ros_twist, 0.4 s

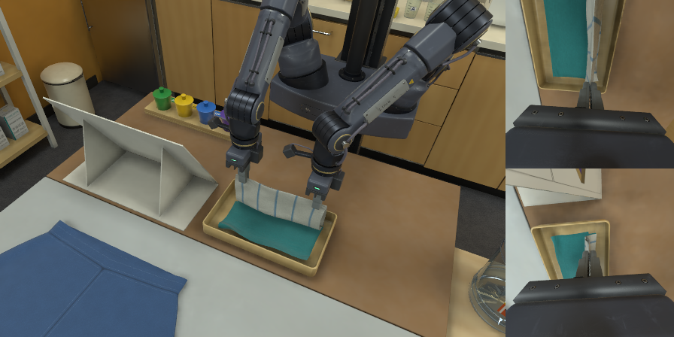R 525 -131 111, -1 0 -100, -100 -1 1, 2. L 522 72 111, 0 0 -100, -100 -2 0, 2. Base. Camera 1170 180 822, -66 -30 -69, -43 90 3

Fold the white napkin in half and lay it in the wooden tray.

right_twist: {linear: {x: 0.107, y: 0.000, z: -0.098}, angular: {x: 0.00, y: 0.00, z: 0.00}}
right_gripper: {position: 0.005}
left_twist: {linear: {x: 0.108, y: 0.002, z: -0.099}, angular: {x: 0.00, y: 0.00, z: 0.00}}
left_gripper: {position: 0.005}
cmd_vel: {linear: {x: 0.000, y: 0.000}, angular: {z: 0.000}}
